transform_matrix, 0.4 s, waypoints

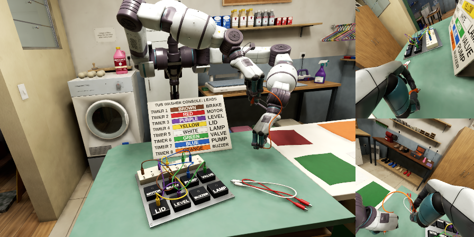R 704 260 316, -5 15 -99, 99 10 -3, 0, tips 20 44 153, 26 70 155, 9 56 79. L 674 326 56, 0 1 -100, -64 77 0, 0, tips 24 -43 133, 28 -69 136, 9 -56 78. Base. Camera 1442 -127 536, -93 8 -35, 11 99 -7
right matrix: -0.096 0.994 -0.049 0.704 0.984 0.102 0.145 0.260 0.149 -0.034 -0.988 0.316; gripper: 0.000; thumb: 0.020 0.044 0.153; index: 0.026 0.070 0.155; middle: 0.009 0.056 0.079
left matrix: -0.770 -0.639 0.001 0.674 -0.639 0.770 0.005 0.326 -0.004 0.004 -1.000 0.056; gripper: 0.000; thumb: 0.024 -0.043 0.133; index: 0.028 -0.069 0.136; middle: 0.009 -0.056 0.078
base: 0.000 0.000 0.000

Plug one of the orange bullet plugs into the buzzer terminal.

right matrix: 0.003 1.000 -0.009 0.704 0.999 -0.003 0.041 0.274 0.041 -0.009 -0.999 0.366; thumb: 0.024 0.065 0.146; index: 0.028 0.049 0.147
left matrix: -0.766 -0.642 0.012 0.693 -0.642 0.766 0.007 0.318 -0.014 -0.002 -1.000 0.026; thumb: 0.025 -0.051 0.130; index: 0.029 -0.061 0.132
